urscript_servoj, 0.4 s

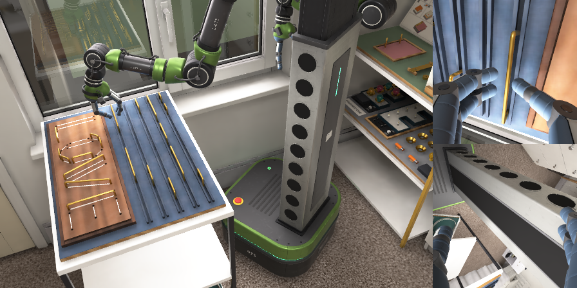R joints 0 -51 143 -160 92 3, 66 -145 911, -65 27 -71, -76 -20 62, 126, tips 0 -75 146, 12 74 147, -12 74 147. L joints 31 12 90 -10 -83 -152, 473 459 848, -16 -26 -95, 49 82 -31, 17, tips 0 17 145, 12 -17 147, -12 -17 147. Torso joints 661. Base. Camera -614 1145 1754, 49 -56 -67, -78 -62 -5
servoj([-0.0082, -0.8891, 2.4989, -2.7991, 1.6094, 0.0482]) # right
rq_move(0) # right
set_thumb([0.000, -0.075, 0.146]) # right
set_index([0.012, 0.074, 0.147]) # right
set_middle([-0.012, 0.074, 0.147]) # right
servoj([0.5441, 0.2156, 1.5737, -0.1811, -1.4455, -2.6601]) # left
rq_move(221) # left
set_thumb([0.000, 0.017, 0.145]) # left
set_index([0.012, -0.017, 0.147]) # left
set_middle([-0.012, -0.017, 0.147]) # left
set_torso([0.661])
set_base([0.000, 0.000, 0.0000])

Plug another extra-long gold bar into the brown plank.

servoj([0.5397, 0.2146, 1.5428, -0.1832, -1.4156, -2.6501]) # left
rq_move(249) # left
set_thumb([0.000, 0.010, 0.145]) # left
set_index([0.012, -0.009, 0.147]) # left
set_middle([-0.012, -0.009, 0.147]) # left
set_base([0.000, 0.000, -0.0003])
